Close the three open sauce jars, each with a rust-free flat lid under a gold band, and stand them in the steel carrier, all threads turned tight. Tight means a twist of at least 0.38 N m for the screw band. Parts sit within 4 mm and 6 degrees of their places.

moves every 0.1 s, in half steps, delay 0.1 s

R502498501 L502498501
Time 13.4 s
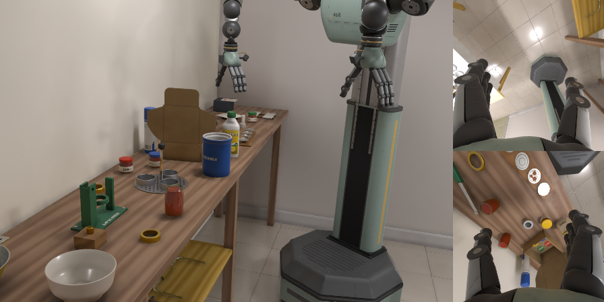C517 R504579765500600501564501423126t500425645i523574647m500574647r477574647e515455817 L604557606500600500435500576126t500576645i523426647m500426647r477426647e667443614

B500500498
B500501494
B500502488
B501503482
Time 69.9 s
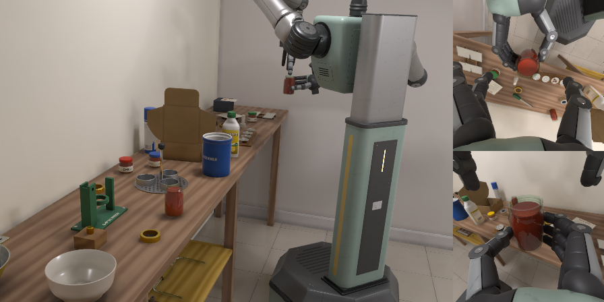C517 R578586815404521483483500599047t500467645i523531646m500532647r477531646e722567814 L571567814500600502495502400117t500569645i523398629m500434647r477402633e523476758

L418546503t500491500m500510500
L407552504t500492500m500511500
L409552501500504500500t500493500m500511500e458528481
L421548495500512500500t500494500m500511500e466522482
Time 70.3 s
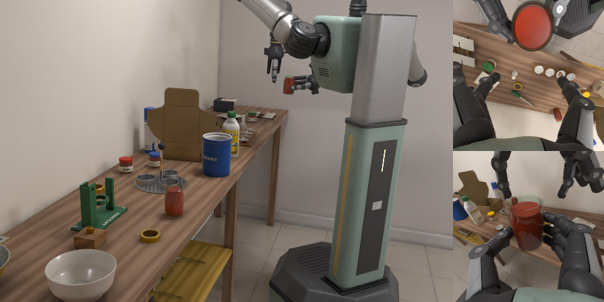C517 R577586815404521483483500599047t500467645i523531646m500532647r477531646e722567814 L554576816500600502495502400097t500560645i523398629m500445647r477402633e515481756

L438540488502522501500t500494499m500511497e471518482
L457532480502534501500t500493499m500511493
L470524473500544500500t500492500m500509492
L480520468499548502500t500491499
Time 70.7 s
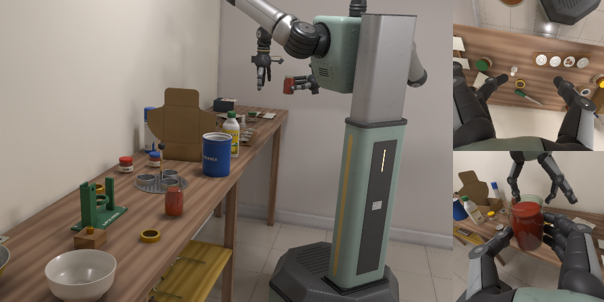C517 R577586815404521483483500599047t500467645i523531646m500532647r477531646e722567814 L542585813500600502475502403075t500553645i523398629m500460642r477402633e509485751

L482520465499552502500t500491496m500503495
L484518466500552500500t500491492e488498483
L484518466500552500500t500491490e490496481
L484518466500552500500t500497501i500502502m500504499r500497497e485504483
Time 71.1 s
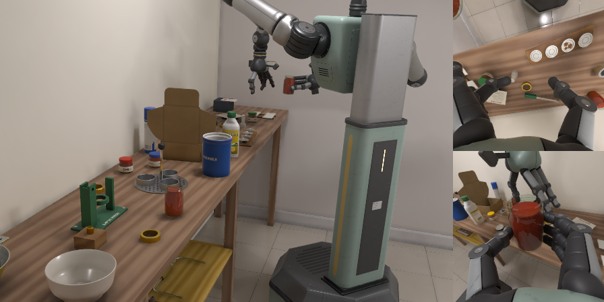C517 R577586815404521483483500599047t500467645i523531646m500532647r477531646e722567814 L538590806500600502439501420060t500542640i523398629m500464636r477402633e505485747

L484520466500552500500t500501501i500499500m500499500r500495496e475522483
L485520467500552500500t500499497m500499500e475524483
L483520468499552502500t500499499i500501501m500502499r500496497e477524481
L483518468499552502500t500500498i500500499m500499500r500497497e475528480
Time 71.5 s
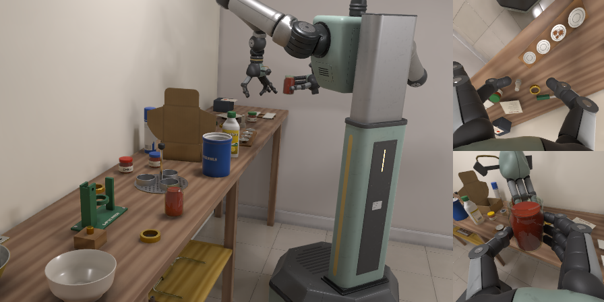C517 R577586815404521483483500599047t500467645i523531646m500532647r477531646e722567814 L534595799500600501411501455056t500538637i523398630m500465636r477399631e499489741

L485518467500552500500t500500497i500499499
L484518466500552500500t500499497i500498498
L484524469500548500500i500496497
L487534471500544500500i500497497e480536486
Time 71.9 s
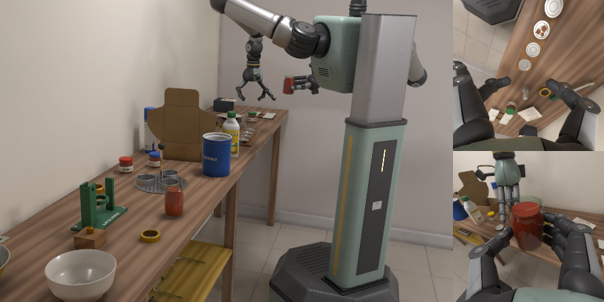C517 R577586815404521483483500599047t500467645i523531646m500532647r477531646e722567814 L530600792501600501400501492056t500538635i523399631m500464636r477397629e495493736

L491550477500536500500i500499499e483548499
L493572484500524500500e485560509
L496584492500512500500e487570515
L498588496e490578518
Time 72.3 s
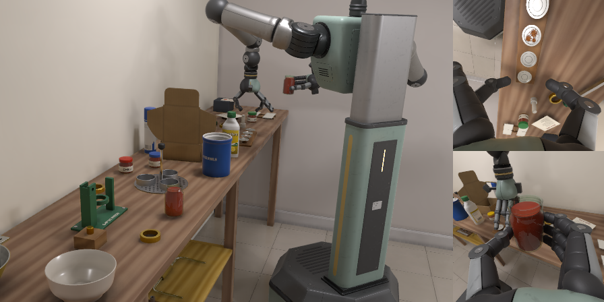C517 R577586815404521483483500599047t500467645i523531646m500532647r477531646e722567814 L528612789501600500401501511056t500538634i523397629m500464636r477397629e491502735

L500578497e495572516
L503552497e496548507
L503528497e499522504
L501508498
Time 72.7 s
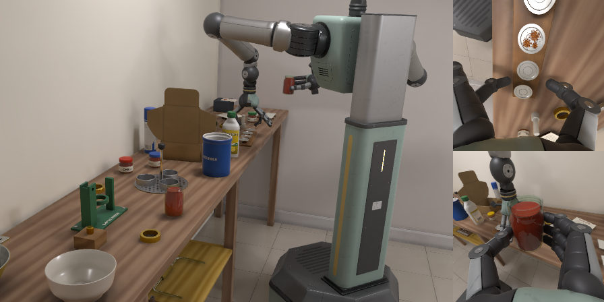C517 R577586815404521483483500599047t500467645i523531646m500532647r477531646e722567814 L528628788501600500401501512056t500538634i523398629m500464636r477397629e490517738

L501500498
hold
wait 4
L503498500
hold
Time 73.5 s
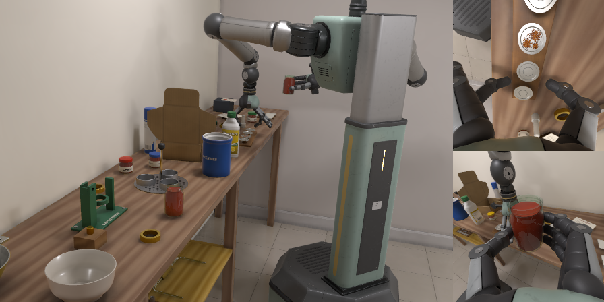C517 R577586815404521483483500599047t500467645i523531646m500532647r477531646e722567814 L528628788501600500401501512056t500538634i523398629m500464636r477397629e490517738

hold
hold
L501504498
L503512497
L501520496
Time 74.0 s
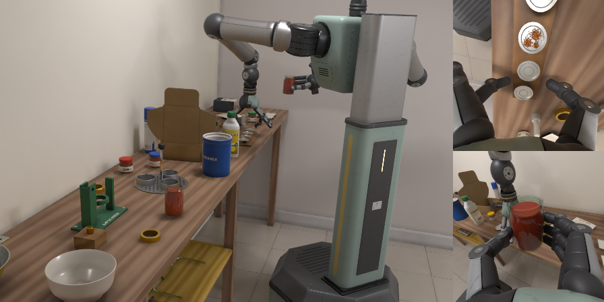C517 R577586815404521483483500599047t500467645i523531646m500532647r477531646e722567814 L529628789501600500401501512056t500538634i523398629m500464636r477397629e490517739

L503526497
L503526497
L501524496
L500518497
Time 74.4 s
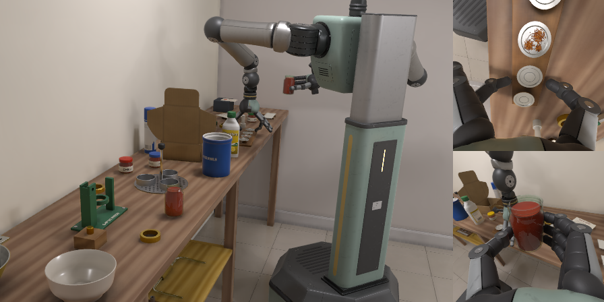C517 R577586815404521483483500599047t500467645i523531646m500532647r477531646e722567814 L529634788501600500401501512056t500538634i523398629m500464636r477397629e490521740

L501510498
hold
hold
hold
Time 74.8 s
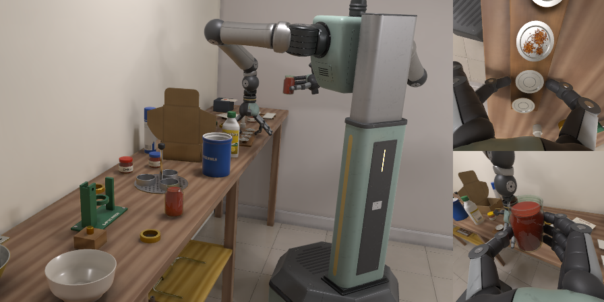C517 R577586815404521483483500599047t500467645i523531646m500532647r477531646e722567814 L529637788501600500401501512056t500538634i523398629m500464636r477397629e491522741

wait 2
Lt500496495m500504495
Lt500493495m500507495
Lt500490496m500510496
Lt500501502m500501500r500500501
Lt500501500i500503502m500501498r500504503
Lt500505503i500500499m500502499r500501501
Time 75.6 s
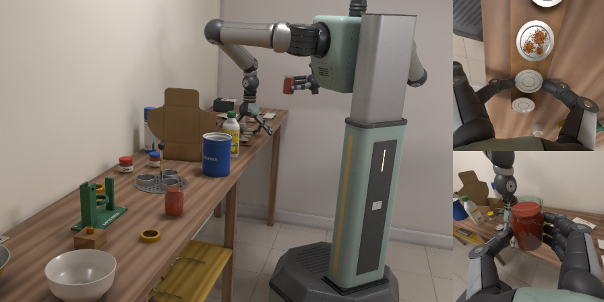C517 R577586815404521483483500599047t500467645i523531646m500532647r477531646e722567814 L529637788501600500401501512041t500531630i523398629m500472631r477397629e491522741

Lt500502501i500502502m500505498r500502501
Li500503503r500500499
Lt500497497i500498499m500502500r500496496
Lt500495497m500501501
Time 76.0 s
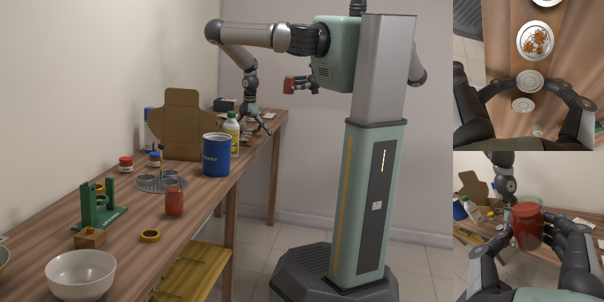C517 R577586815404521483483500599047t500467645i523531646m500532647r477531646e722567814 L529637788501600500401501512042t500535632i523400631m500475630r477403634e491522741

hold
Lt500501500i500499499m500502500r500495496
Lt500501501i500502502m500503499r500498498
Lt500499499i500504503m500506498r500500499
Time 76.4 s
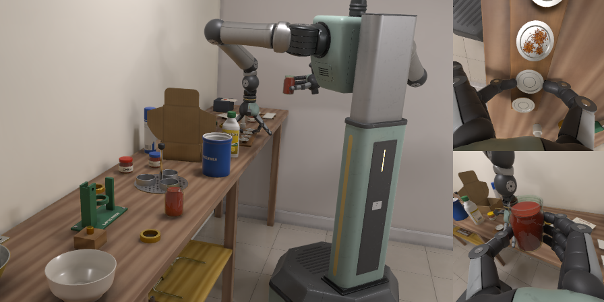C517 R577586815404521483483500599047t500467645i523531646m500532647r477531646e722567814 L529637788501600500401501512040t500532629i523398629m500474631r477401633e491522741

Li500504504m500505499r500501501
Li500504503
Li500505503r500499499
Li500504503
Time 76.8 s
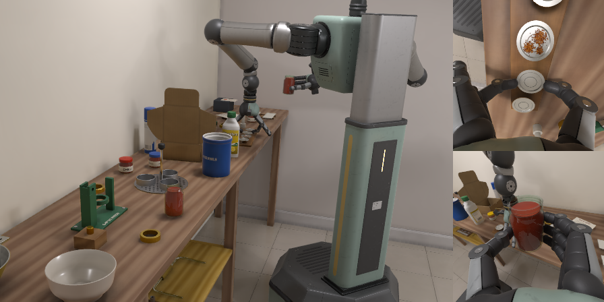C517 R577586815404521483483500599047t500467645i523531646m500532647r477531646e722567814 L529637788501600500401501512039t500533629i523402633m500476630r477403634e491522741

L498498499i500503502
L498496499r500502501
hold
L501494498m500504498r500503502
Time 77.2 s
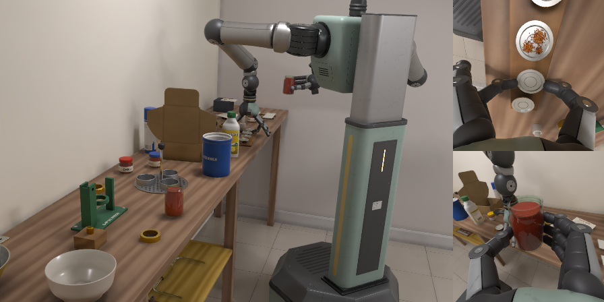C517 R577586815404521483483500599047t500467645i523531646m500532647r477531646e722567814 L529636788501600500401501512039t500533629i523407636m500476631r477405635e490522740

L501492498
L500490497
L500490497
L500490497
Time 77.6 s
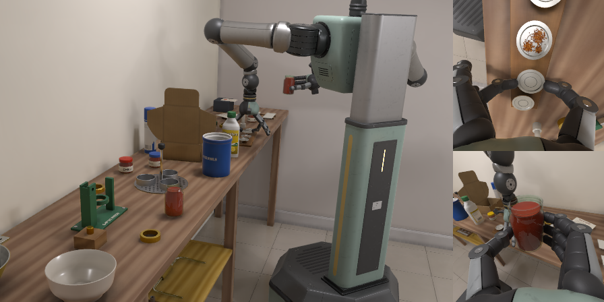C517 R577586815404521483483500599047t500467645i523531646m500532647r477531646e722567814 L529635788501600500401501512039t500533629i523407636m500476630r477406636e490521740

L501492498
hold
hold
hold
